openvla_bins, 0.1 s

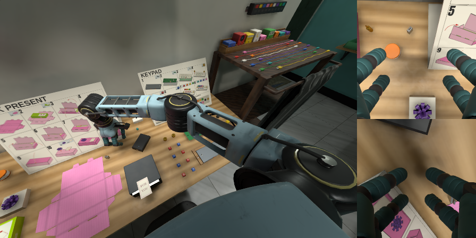R -291 101 575, 0 66 75, -3 75 -66, 20, tips 19 -18 131, 19 18 131, -19 18 131, -19 -18 131. L -691 146 388, -24 21 95, 88 -36 31, 68, tips 19 42 131, 19 -42 131, -19 -42 131, -19 42 131. Base. Head -29 49. Camera 565, 0 -66 -75

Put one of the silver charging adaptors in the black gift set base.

129 128 127 128 123 120 45 128 128 128 128 128 128 128 128 128 128 128 128 128 128 128 128 128 128 156 128 128 128 128 128 128 128 128 128 128 128 128 128 128 128 128 128
